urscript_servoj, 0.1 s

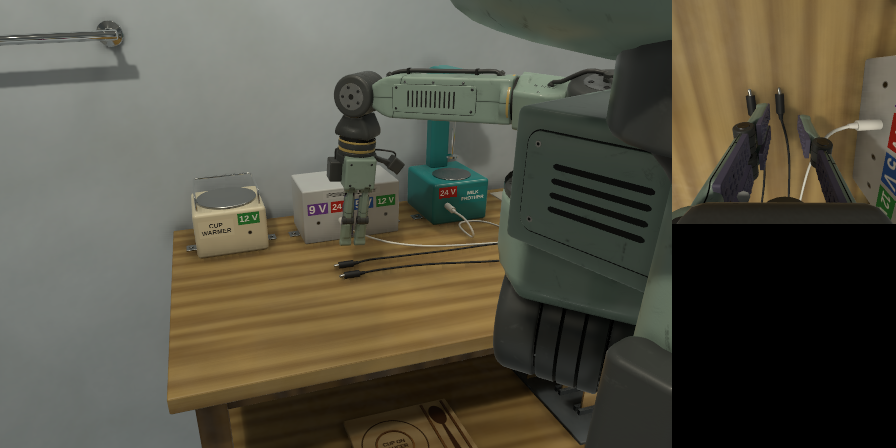R joints 64 104 -90 93 105 -84 -40, 758 -139 72, 7 7 -100, 93 -37 4, 30. Torso joints 568. Base. Camera 32 341 458, 78 -48 -39, -54 -84 -3
servoj([1.1195, 1.8152, -1.5715, 1.6245, 1.8407, -1.4667, -0.6922])
rq_move(192)
set_torso([0.568])
set_base([0.000, 0.000, 0.0000])

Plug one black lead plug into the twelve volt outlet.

servoj([1.1059, 1.7958, -1.5756, 1.6006, 1.8529, -1.4967, -0.7631])
